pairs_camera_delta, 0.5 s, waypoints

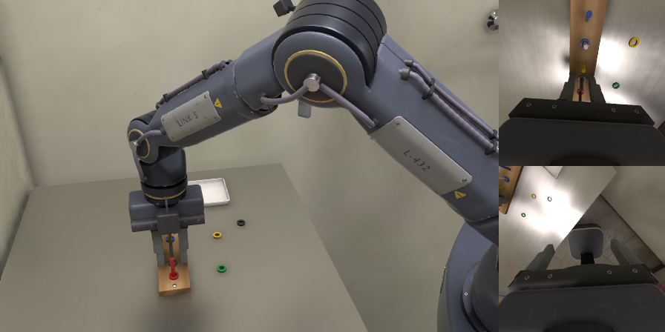R 125 -118 850, 0 87 50, 56 -42 72, 110. L -128 148 806, 0 87 50, 98 -10 16, 26. Camera 1411, 0 -87 -50

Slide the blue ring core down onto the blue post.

R: position x=+0 y=+0 z=+0 rotation rx=+0.0 ry=+0.0 rz=+0.1 | L: position x=-5 y=-48 z=+1 rotation rx=+0.1 ry=+0.3 rz=+0.2
